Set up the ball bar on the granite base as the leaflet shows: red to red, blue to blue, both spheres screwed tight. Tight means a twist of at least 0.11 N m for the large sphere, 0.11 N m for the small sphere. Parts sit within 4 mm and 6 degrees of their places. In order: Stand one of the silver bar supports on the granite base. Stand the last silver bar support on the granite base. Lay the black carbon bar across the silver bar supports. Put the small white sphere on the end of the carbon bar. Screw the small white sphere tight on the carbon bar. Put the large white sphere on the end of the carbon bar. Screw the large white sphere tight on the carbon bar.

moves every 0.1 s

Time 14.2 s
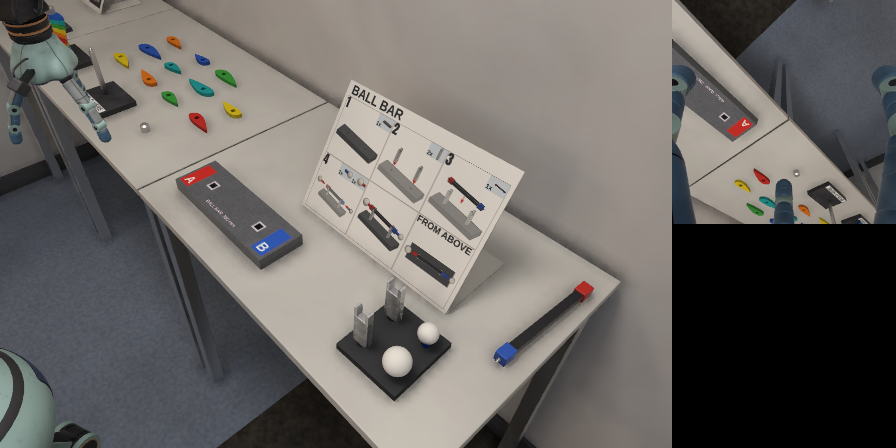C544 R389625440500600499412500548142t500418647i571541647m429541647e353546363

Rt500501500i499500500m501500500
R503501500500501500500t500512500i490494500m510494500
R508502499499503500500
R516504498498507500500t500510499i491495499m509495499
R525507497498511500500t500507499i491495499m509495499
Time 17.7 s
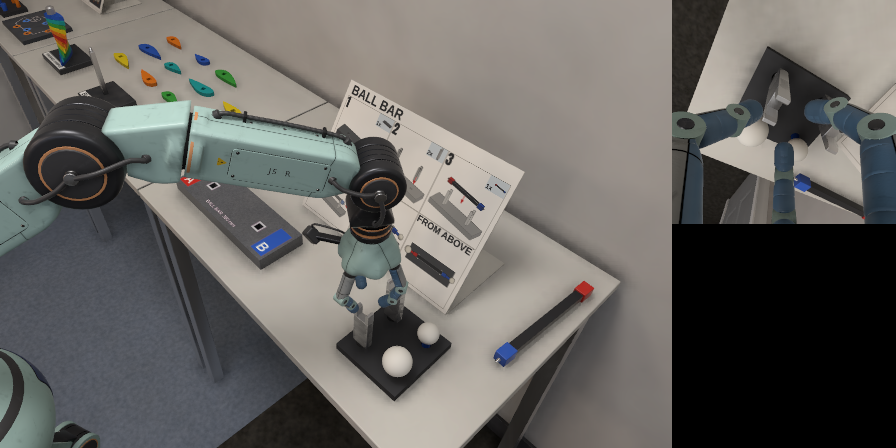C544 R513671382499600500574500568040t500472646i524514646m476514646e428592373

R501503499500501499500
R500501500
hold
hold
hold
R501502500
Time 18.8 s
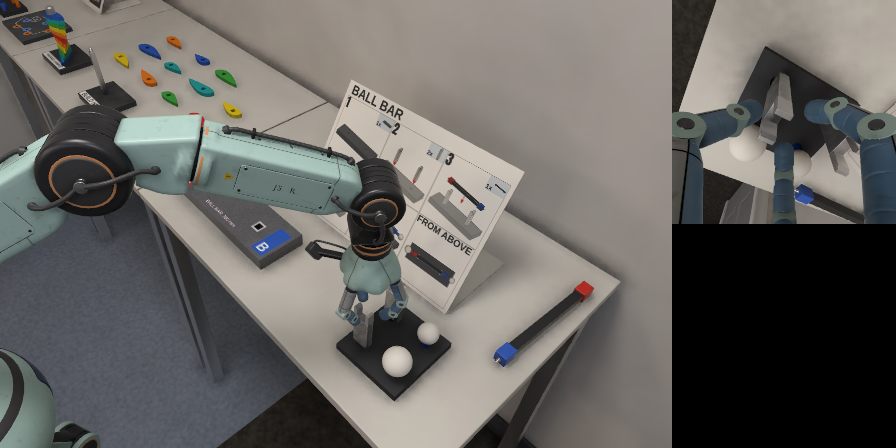C544 R514681381500600500573500568040t500472646i524514646m476514646e430595373

R501519500
R500516500
R500510500
R499505500
R500502500
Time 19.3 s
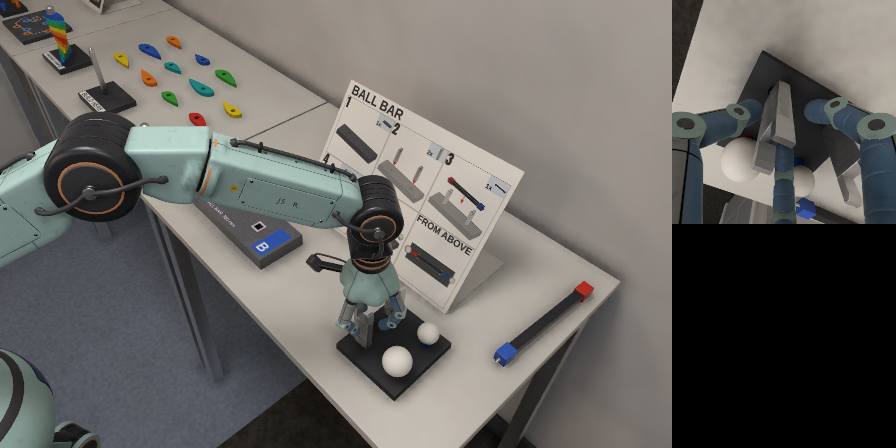C544 R514687381500600500573500568040t500472646i524514646m476514646e431597373

hold
hold
Rt500504500i496498500m504498500
hold
Rt500504500i496498500m504498500
Rt500504500i496497500m504497500
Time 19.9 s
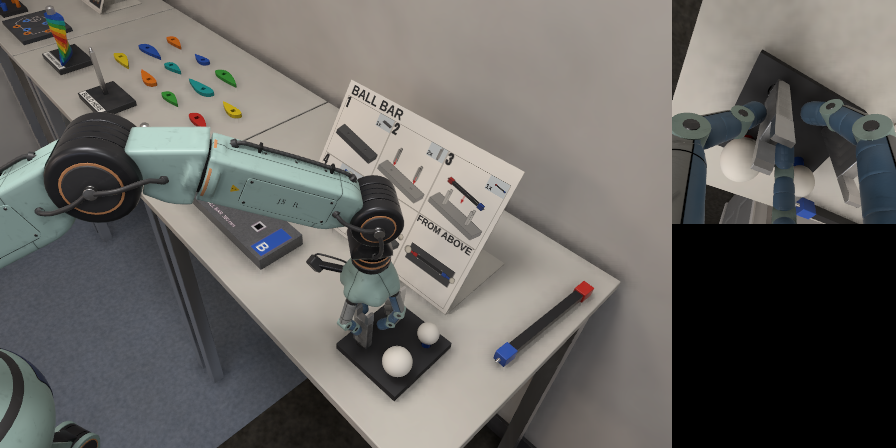C544 R514687381500600500573500568032t500476646i521512646m479512646e431598373

Rt500504500i496497500m504497500
Rt500504500i496497500m504497500
Rt500504500i496498500m504498500
Rt500504500i496498500m504498500
Rt500499500i496498500m504498500
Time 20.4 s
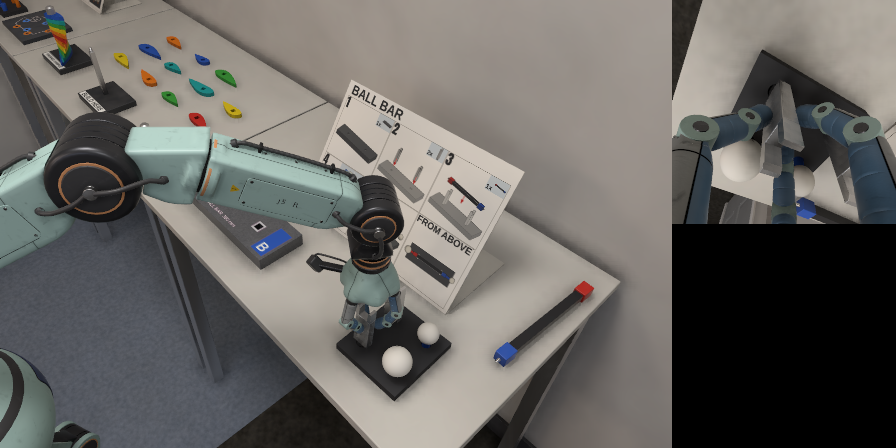C544 R514687381500600500573500568021t500481647i515509647m485509647e431598373

Rt500499500i495497500m500499500
Ri495497500m499500500
Ri495497500
Rt500503499i498498498m504498498
Rt500506498i495496496m508495497
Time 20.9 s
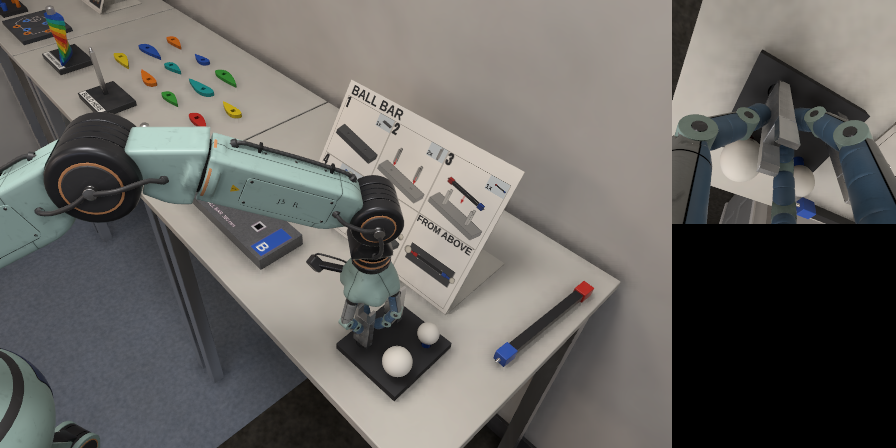C544 R514687381500600500573500568017t500479647i510507647m486508647e431598373

Rt500508497i494495495m510494496
Rm506496497
Rt500508497i496495497m503496498
Rm501496499
Rt500507497i497494498
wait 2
R500497500i498493498m501495498
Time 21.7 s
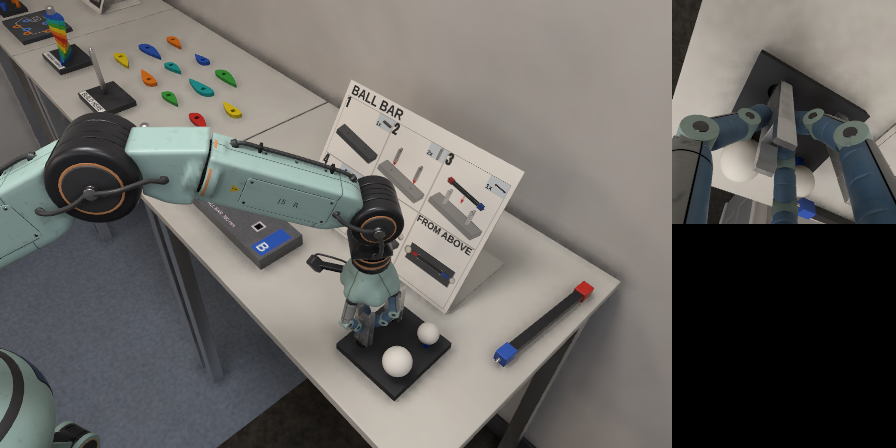C544 R514687381500600500573500568011t500480647i508506645m491506645e431598373

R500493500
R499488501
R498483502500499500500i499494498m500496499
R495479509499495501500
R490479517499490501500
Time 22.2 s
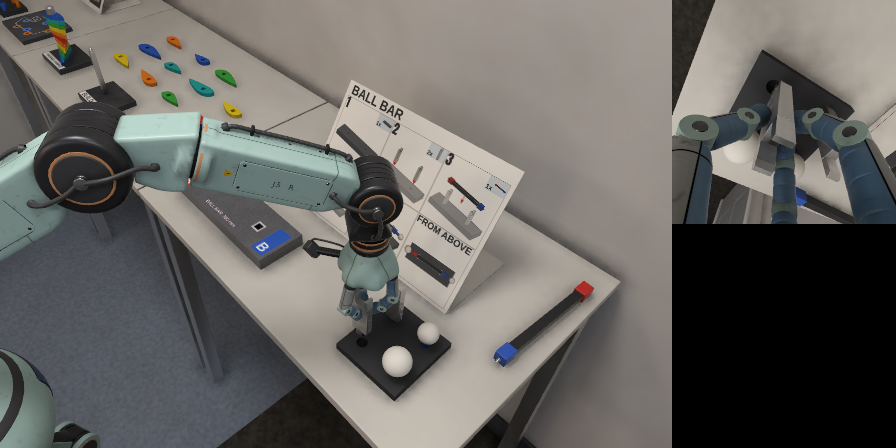C544 R512679384500600500570501572011t500480647i508505646m491506645e430594374

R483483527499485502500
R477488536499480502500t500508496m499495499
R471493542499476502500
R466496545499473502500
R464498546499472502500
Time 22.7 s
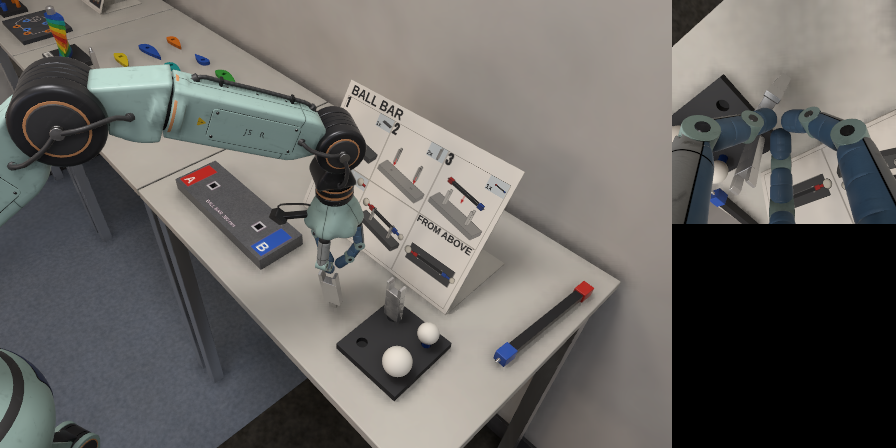C544 R497674406497600497533504594005t500486643i508501644m490502644e421585384

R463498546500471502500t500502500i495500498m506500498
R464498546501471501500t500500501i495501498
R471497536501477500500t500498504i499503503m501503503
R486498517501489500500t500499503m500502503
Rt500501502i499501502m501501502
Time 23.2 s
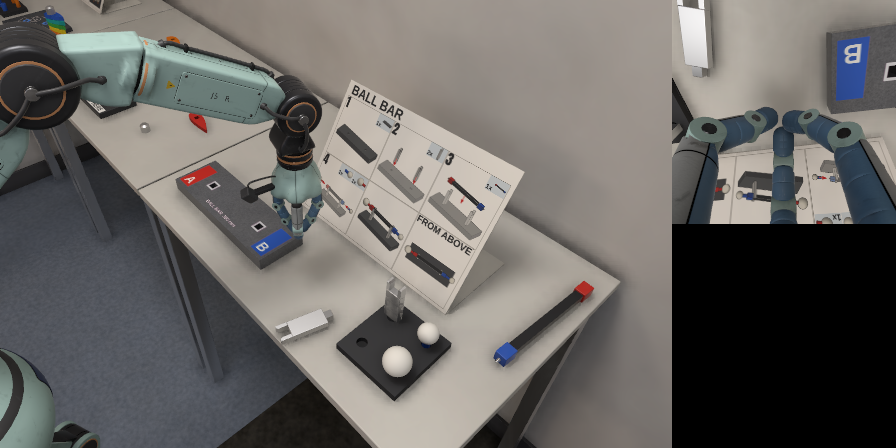C544 R484673423498600497495503600005t500486647i507504647m492505647e411579392

R501501499t500505500i497499500m504498500
R500500500500500500500t500506500m505498500
Rt500506500m504498500
Rt500497500i505503499m496503499
R501502496498498498500t500484499i515509499m485509498
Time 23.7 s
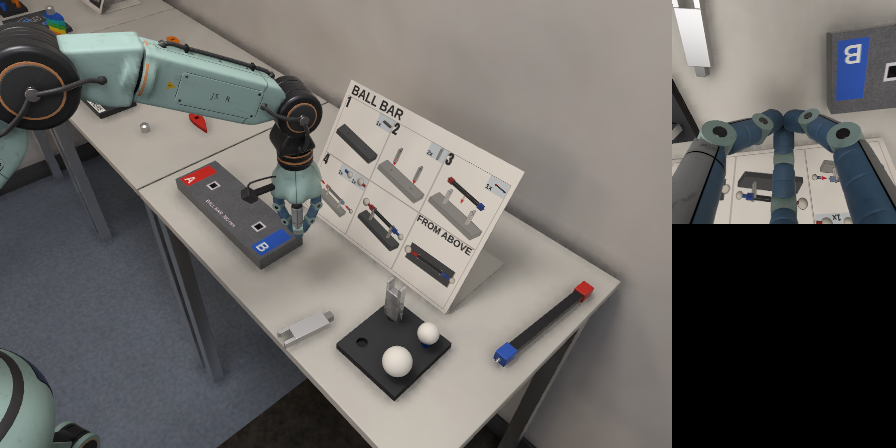C544 R484673423499600496495503600004t500489647i508504647m492505647e411579392

R502504492495495496500t500480499i522513499m478513499
R503506487491490493500t500481500
R504508482486484489500
R506507480483476486500
R508505480482470485500
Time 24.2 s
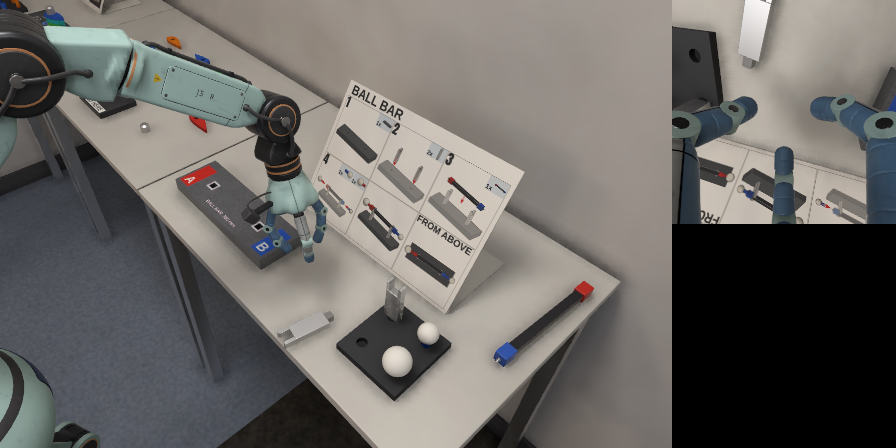C544 R487676413521595477468529590051t500467647i529517646m471517647e407575394

R508504483483464486500
R507504486485460488500
R505506483489458491500
R503509479492456495500
R501510474495456497500
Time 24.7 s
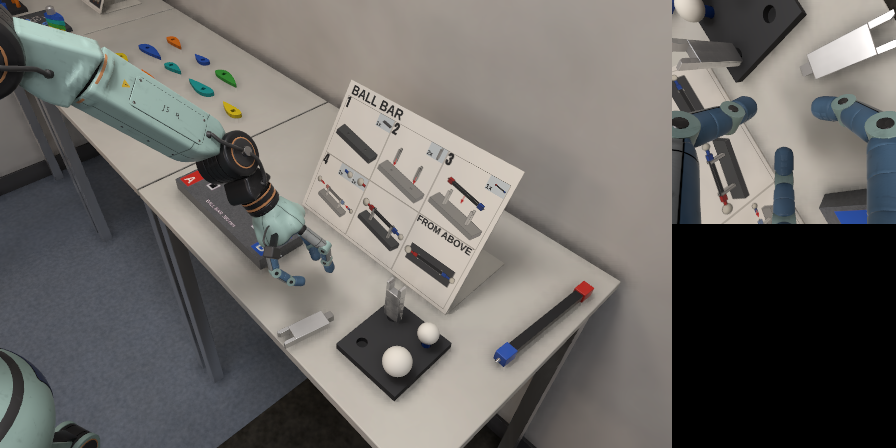C544 R491680403552584488423553536051t500467647i529517646m471517647e400568389

R500510471497457497500
R499506478499468497500
R498503489500484498500
R498502497500494499500
R499501500500499500500
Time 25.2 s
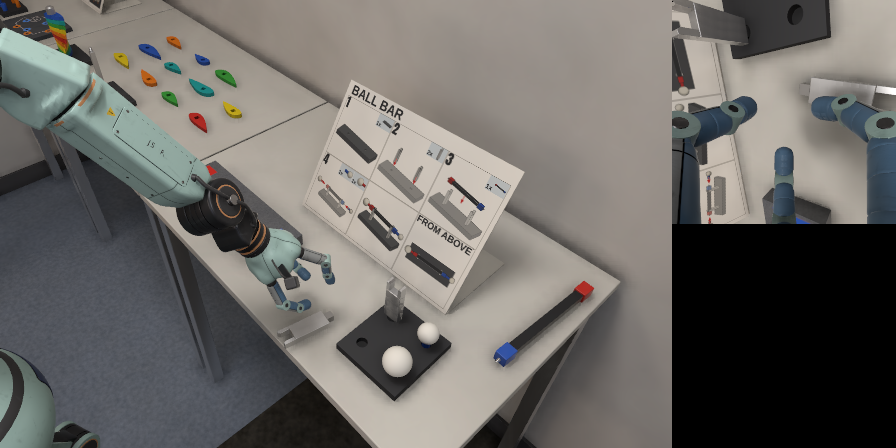C544 R491682396556583509417556502051t500467647i529517646m471517647e400564380

hold
hold
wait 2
R501502500
R501504500
hold
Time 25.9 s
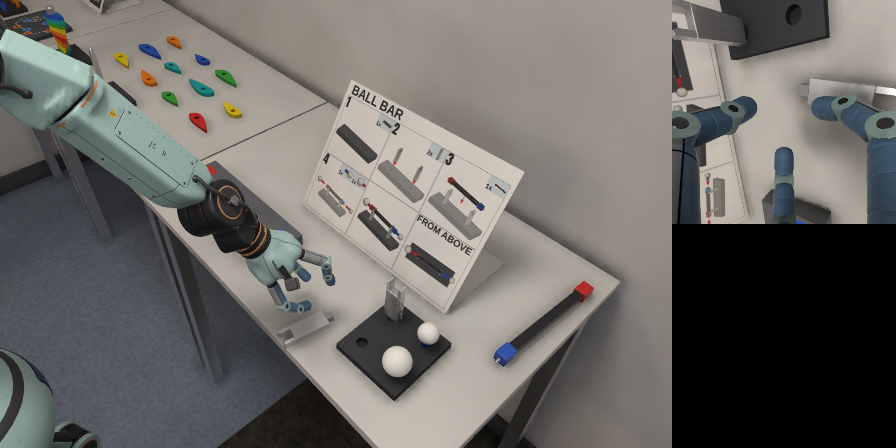C544 R491683396555583508417555503051t500467647i529517646m471517647e401565380

R500501500500500500500
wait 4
R499500500
hold
R500501500
hold
R500503499
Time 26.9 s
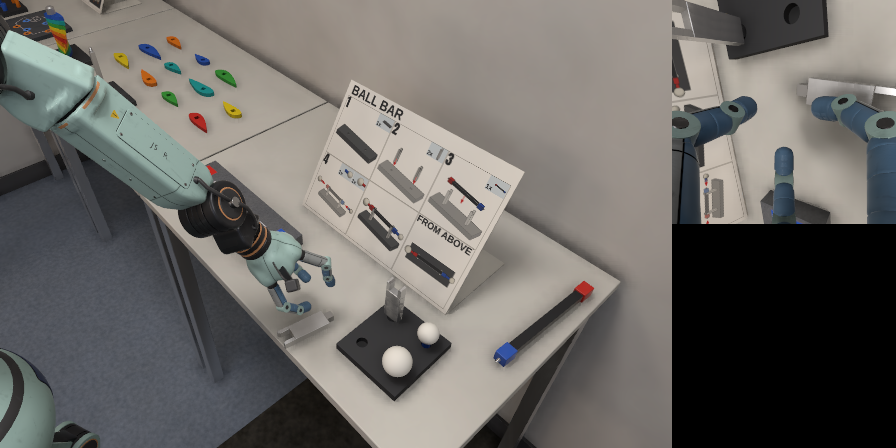C544 R491684396555583508417555503051t500467647i529517646m471517647e401565380

R499504499500500501500
R499504500
R500503500499500500500
R500502500
hold
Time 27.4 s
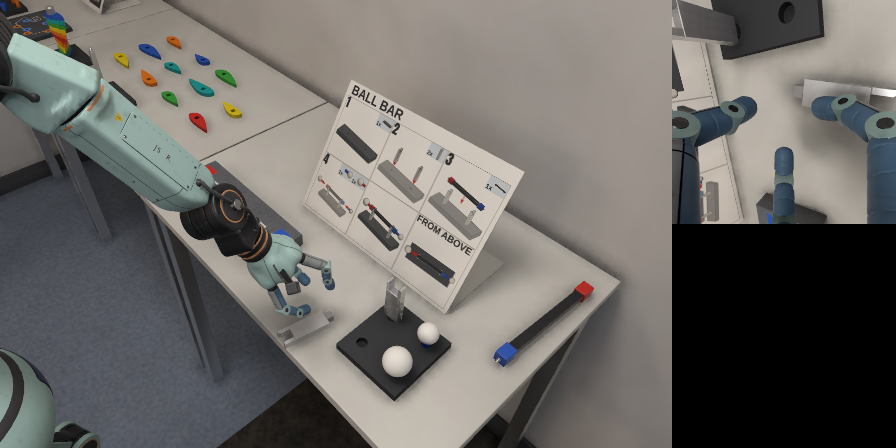C544 R490686396554584508416554502051t500467647i529517646m471517647e402566381

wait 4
R501500500
hold
hold
hold
R500500500500500500500t500506500i496498500m505497500
hold
Rt500506500m505497500
Rt500506500i496498501m505497500
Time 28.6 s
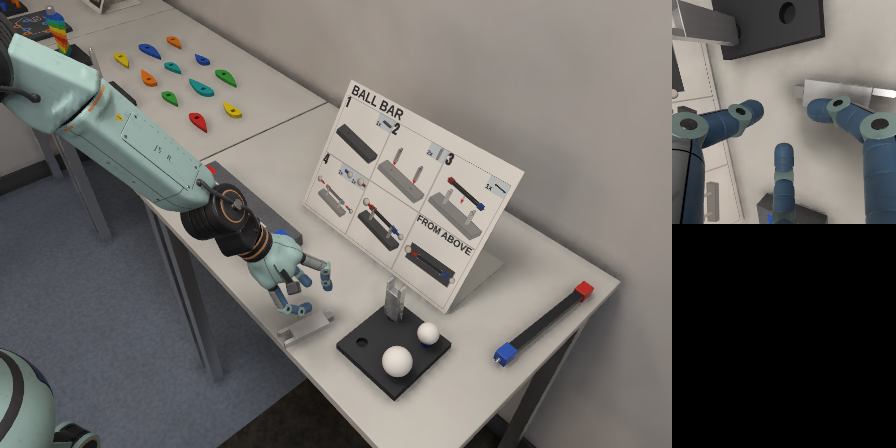C544 R491686396554584508416554502041t500473647i525515646m476514647e402566381

Rt500506500m505497500
Rt500506500i496497500m505497500
Rt500506500i495497500m505497500
Rt500506500i495497500m505497500
Rt500506500i495497500m505497500
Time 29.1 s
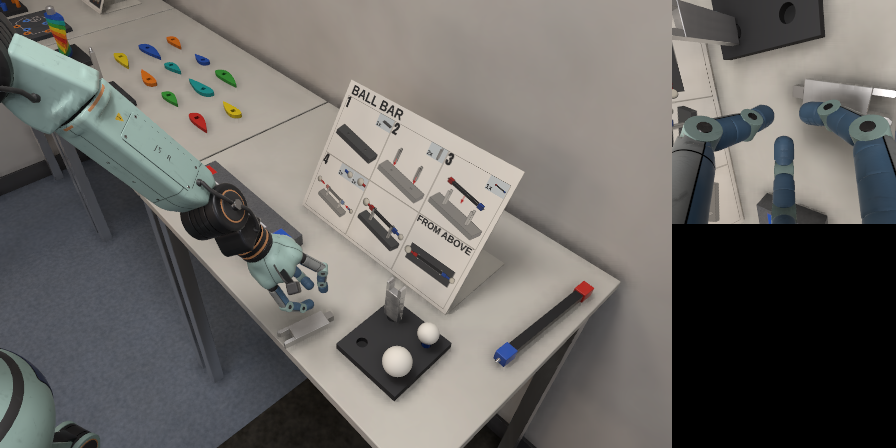C544 R491686396554584508416554502024t500483647i519511647m483510647e402566381

Rt500506500i495497500m505497500
Rt500506500i495497500m505497500
Rt500506500i495497500m505497500
Rt500506500i494497500m505497500
Rt500506499i494497499m505497499
